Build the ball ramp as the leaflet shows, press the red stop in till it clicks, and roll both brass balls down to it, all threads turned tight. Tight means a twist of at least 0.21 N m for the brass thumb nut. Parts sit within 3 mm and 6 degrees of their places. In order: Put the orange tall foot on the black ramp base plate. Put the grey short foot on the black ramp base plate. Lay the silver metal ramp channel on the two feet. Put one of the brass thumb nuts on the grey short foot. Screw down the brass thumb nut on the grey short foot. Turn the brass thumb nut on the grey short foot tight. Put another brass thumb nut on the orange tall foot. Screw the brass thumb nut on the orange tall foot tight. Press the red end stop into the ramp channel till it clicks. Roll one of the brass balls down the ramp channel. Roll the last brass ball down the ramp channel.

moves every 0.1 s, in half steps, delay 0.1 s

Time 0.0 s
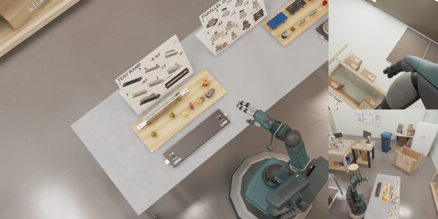C571 R555965402429554546461416538096t515488623i521606624m504606625e626999355

hold
R500498500
R500494500e500494500
R500486500e502486499
R502478499e504478498
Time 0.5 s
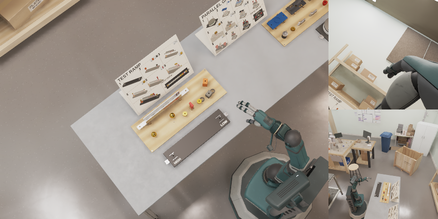C571 R555964402429554546461416538096t515488623i521606624m504606625e626999355

R500472500e502472499
R500466500e502466499
R500460500e498460501
R500454500e492456506
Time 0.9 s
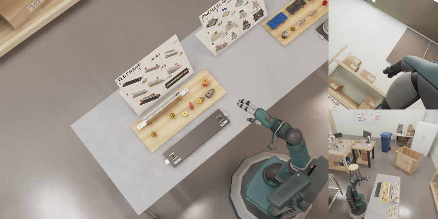C571 R555957402429554546461416538096t515488623i521606624m504606625e626999355

R500448500e480454514
R498450501e484456512
R499454503e492456506
R500458500e504456498
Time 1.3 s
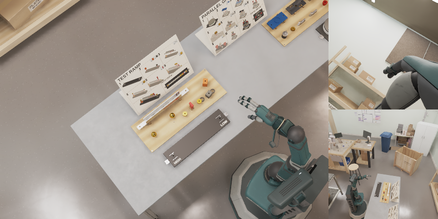C571 R555947402429554546461416538096t515488623i521606624m504606625e623999358

R500456500e498456501
R500454500e496456502
R500456500e498456501
R500460500e505458496
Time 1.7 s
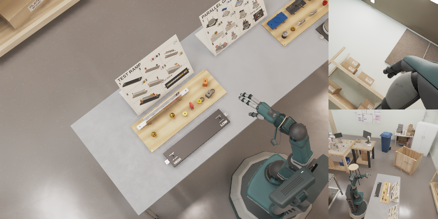C571 R555938402429554546461416538096t515488623i521606624m504606625e622999358

R500458500e502458499
R500458500e502458499
R500460500e504458498
R500460500e505460496
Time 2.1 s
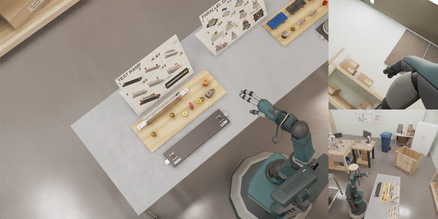C571 R555929402429554546461416538096t515488623i521606624m504606625e623999358

R500456500e496458502
R500456500e496458502
R500458500e500458500
R500460500e504458498
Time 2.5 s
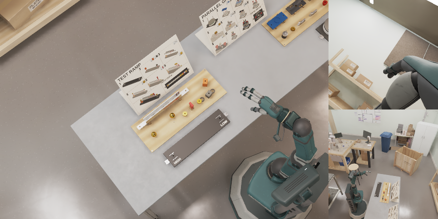C571 R555920402429554546461416538096t515488623i521606624m504606625e623999358

R500458500e504458498
R500456500e496456502
R500456500e498456501
R501458502e504458498
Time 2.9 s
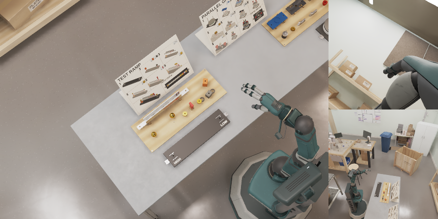C571 R556911402429554546461416538096t515488623i521606624m504606625e623995358

R500456500e500456500
R500458500e502458499
R498460501e505458496
R500458500e504458498
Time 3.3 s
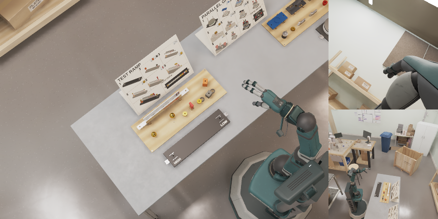C571 R555902402429554546461416538096t515488623i521606624m504606625e623986358

R502456499e498456501
R500456500e495458504
R500458500e504458498
R500458500e502458499
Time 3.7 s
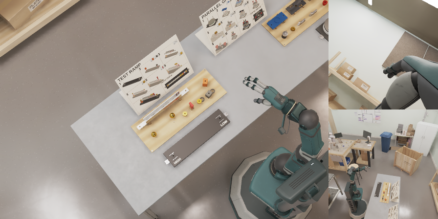C571 R555893402429554546461416538096t515488623i521606624m504606625e623977358

R500458500e502458499
R499458503e498458501
R500458500e500458500
R500458500e504458498
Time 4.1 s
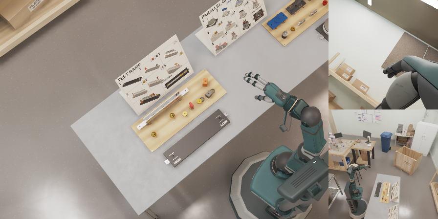C571 R555884402429554546461416538096t515488623i521606624m504606625e623968358

R500456500e502456499
R500456500e500456500
R500458500e502458499
R500462500e510460493
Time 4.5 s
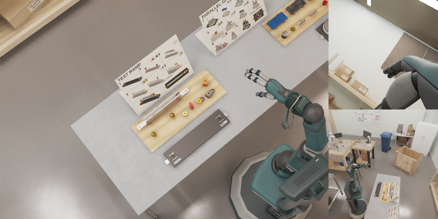C571 R555875402429554546461416538096t515488623i521606624m504606625e623959358

R500468500e523460482
R502476499e521470483
R502484499e510480493
R500490500e498492501
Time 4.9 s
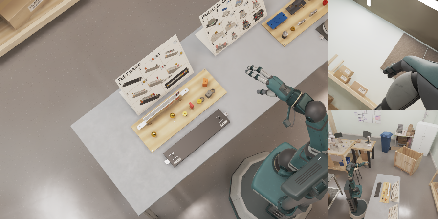C571 R556869402429554546461416538096t515488623i521606624m504606625e626951355

hold
hold
hold
hold
R500494500e500494500
